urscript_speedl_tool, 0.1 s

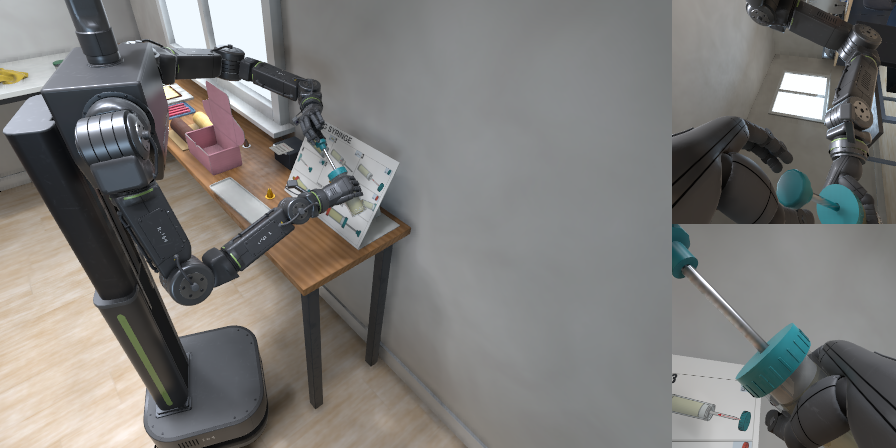R 44 621 899, 45 54 71, 75 -67 3, 0, tips 14 30 102, 18 47 103, 4 35 98, -10 41 100, -23 54 91. L -44 517 966, 47 58 -66, 40 53 75, 44, tips 13 -11 105, 20 -68 106, 5 -67 105, -8 -34 56, -18 -33 50. Base. Camera 1725, 0 64 77, 100 0 0

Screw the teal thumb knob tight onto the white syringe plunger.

speedl(in_tool([-0.001, -0.001, 0.003, 0.00, 0.00, 0.00]), a=5) # right
rq_move(255) # right
set_thumb([0.000, 0.000, 0.000]) # right
set_index([0.000, 0.000, 0.000]) # right
set_middle([0.000, 0.000, 0.000]) # right
set_ring([0.000, 0.000, 0.000]) # right
set_little([0.000, 0.000, 0.000]) # right
speedl(in_tool([-0.003, -0.005, -0.002, 0.02, 0.02, -2.18]), a=5) # left
rq_move(114) # left
set_thumb([0.000, 0.000, 0.000]) # left
set_index([0.000, 0.000, 0.000]) # left
set_middle([0.000, 0.000, 0.000]) # left
set_ring([0.000, 0.000, 0.000]) # left
set_little([0.000, 0.000, 0.000]) # left
set_base([0.000, 0.000, 0.00])
